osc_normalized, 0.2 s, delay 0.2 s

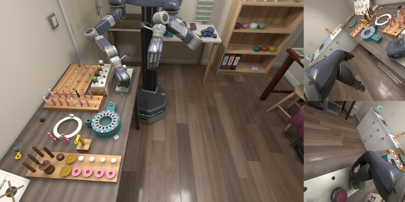R 583 26 894, -3 -5 -100, 54 84 -6, 3, tips 16 34 125, 16 59 126, 6 45 63, -10 43 56, -22 41 51. L 559 205 1097, 0 0 -100, -100 0 0, 96, tips 15 12 123, 21 -106 124, 4 -106 125, -13 -107 122, -28 -104 102. Base. Camera 1361 421 1629, -67 -18 -72, -27 96 1

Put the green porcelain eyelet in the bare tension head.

[-0.005, 0.000, -0.002, 0.000, -0.009, -0.001, 1.00, 0.000, 0.000, 0.000, 0.000, 0.000, 0.000, 0.000, 0.000, 0.000, 0.000, 0.000, 0.000, 0.000, 0.000, 0.000, 0.000, 0.000, 0.000, 0.000, 0.000, 0.000, -1.00, 0.000, 0.000, 0.000, 0.000, 0.000, 0.000, 0.000, 0.000, 0.000, 0.000, 0.000, 0.000, 0.000, 0.000, 0.000, 0.000, 0.000, 0.000]
